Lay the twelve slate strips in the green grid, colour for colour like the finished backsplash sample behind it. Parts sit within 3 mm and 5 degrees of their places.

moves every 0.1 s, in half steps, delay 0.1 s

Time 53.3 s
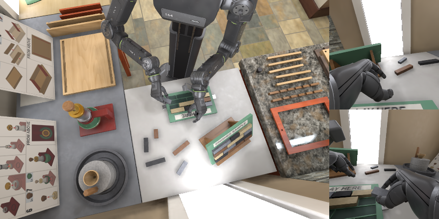C573 R500719327556575466477475406009t513524604i513554605m505537553r492535547l482535543e428694419 L529718301462581455446520582019t513482604i513438606m505463562r492466555l482467550e583706400

R549524479488430506500 L466498368509474509500e409486383
R530528485489440505500 L472500367506474512500e413476391
R513522492493460503500 L477506366502474514500e425466395
R502512497496478502500 L482510367500474517500e448456387
L488518369497476518500e472442377
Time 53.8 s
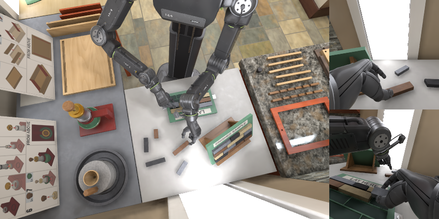C573 R508724324563576485517467407009t513524604i513554605m505537553r492535547l482535543e421684400 L523719273466581453431512571019t513482604i513438606m505463562r492466556l482467550e565703374

L496524372496476519500e486432375
R502500501500498500500 L502532391494476518500e481434398
L505536417496478517500
L505528452496486512500
hold
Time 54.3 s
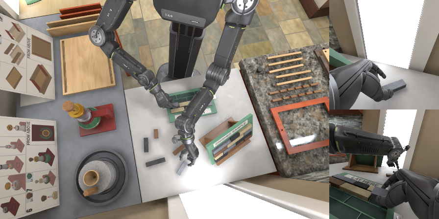C573 R508724323563576487520467408009t513524604i513554605m505537553r492535547l482535543e420682398 L521724249465576445419505558019t513482604i513438606m505463562r492466556l482467550e560691352

hold
R502498504
L502500504500500500500
hold
L500500503
hold
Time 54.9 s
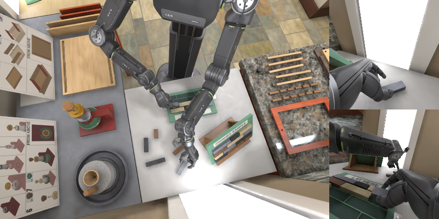C573 R508724324564576487520467408009t513524604i513554605m505537553r492535547l482535543e420682398 L521725248464575444418503557019t513482604i513438606m505463562r492466556l482467550e558689350

R500498503
R502498504
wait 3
R499510502 L500506497
R499520502499500502500 L496514492
R499524502 L494520488
R502520501 L492524484
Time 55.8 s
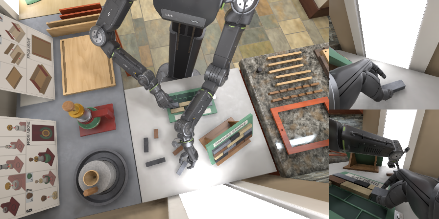C573 R508726324563576486520467408009t513524604i513554605m505537553r492535547l482535543e420682398 L521727247464575444418504557019t513482604i513438606m505463562r492466556l482467550e557689349

R503512502500498497500 L492524484
R505508503500498493500 L492522487
R502506504502496487500 L494516491
R499506504503494485500 L496508495
R498504503502496487500
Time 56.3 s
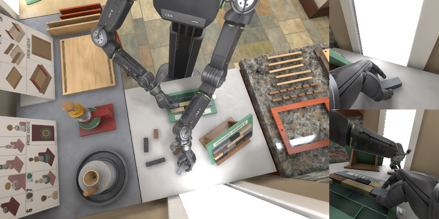C573 R508729324567573488520466408009t513524604i513554605m505537553r492535547l482535543e422684399 L519732243464575444418504557019t513482604i513438606m505463562r492466556l482467550e553685346

L500500500
R500500503
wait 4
L502496504
L504496505
hold
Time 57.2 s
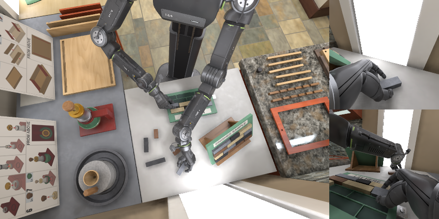C573 R508729324570570489520466408009t513525604i513554605m505537553r492535547l482535543e421683399 L519732243464575444418503557019t513482604i513438606m505463562r492466556l482467550e552683345

hold
Rt500511497r499501499
hold
hold
Rt500506499i501494499 Lt500496501i500506500
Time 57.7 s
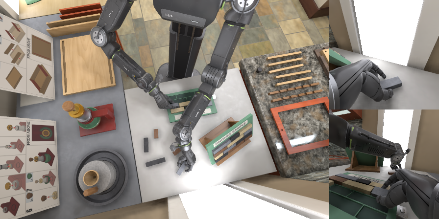C573 R508729324570570489520466408009t513525604i513554605m505537553r491536547l482535543e421683399 L519732243464575444418503557019t513482604i513438606m505463562r492466556l482467550e552684345

Rt501500500i500499500r501499500
Rt500499500i500501500 Lt500496500i500506500
R502498501t500498500i500501500 Lt500494500i500505500
Rt500498500i500502500 Lt500495499i500504499
Rt500497500i500503500 Lt501491498i501508498m500500498r500500498l500500499
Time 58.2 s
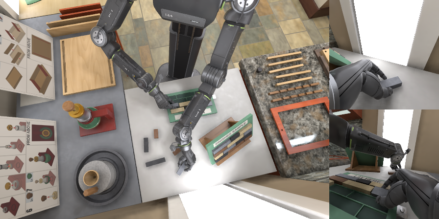C573 R508729324570570489520466408011t513523605i513556606m505537553r492535547l482535543e421683399 L519732243464575444418503557011t513478605i513445606m505463562r492466556l482467550e552684345

Rt500496500i500506500m500499503r499500503l500499503 Lt501488496i502512496m500500497l500500498
Rt500496500i500507500m500500505r500499503 Lr500500497
Rm500500506r500499506l500499505 Lt501488497i502513496m500500497l501500498
Ri499507500m500500505 Lr500500498l501500498
Rt500498500i499507500m500500505 Lm500500497r500500498
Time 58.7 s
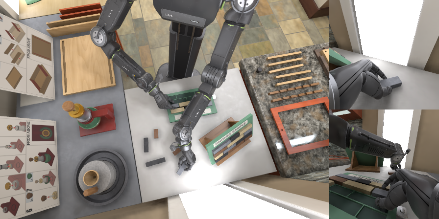C573 R508729324570570489520466408016t513519604i513558605m505537556r492535550l482534545e421683399 L519732243464575444418504557008t513476604i513446605m505463559r492467553l482467548e552684345

Ri498507500r500500502l500500501 Lr500500498l500500498
R502498501r500500502l501499502 L502492501
R502492501t499499500i498507501 L502484501m500500498r500500498l500500498
R500484497502506501500l500500501 L503472510500502497500
R495472494503518500500i499506501l500500501 L506460526502506494500
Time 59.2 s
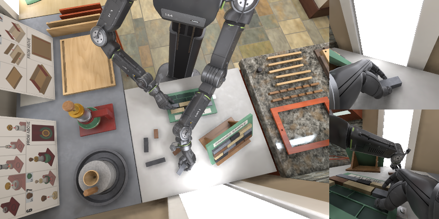C573 R508728324570570489520466408019t513517604i513561605m506537562r492534555l482533549e421683399 L519731243464575444418503557008t513476605i514446605m505463556r492467550l482467545e552684345

R486464482506534499500 L513452554505512489500m500499498r500499498l500499499
R472456468508552496500i500499500 L519448584509518484500e581552545
R458456453511566495500i500496500 L523452609509524480500e596552551
R446464442511574495500i501495500 L523462627509526477500
R440474436511576495500e580558530 L522472631506528477500i501512497r499499499l500499499e577546574
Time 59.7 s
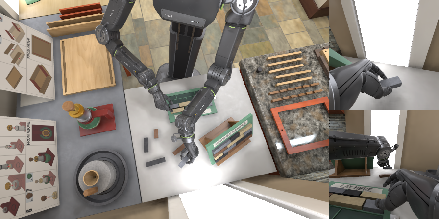C573 R505722320568570478501469405022t512517604i512566605m506537562r492534555l482533550e425690407 L521723252466578448422507562009t513476605i514446605m505462553r492466548l482466544e564693353

R438482432512576494500t500501500 L522478631505528479500e561544587
R438488429512578494500 L524482632501528481500e547544602
R439492430511578491500 L525486633500526483500e541542615
R441496428511576491500 L528488633495526487500t502490497i501510497r500499500e541536625
R442500429511576491500e585510445 L528490633493528490500t502491497i501509497e541528635
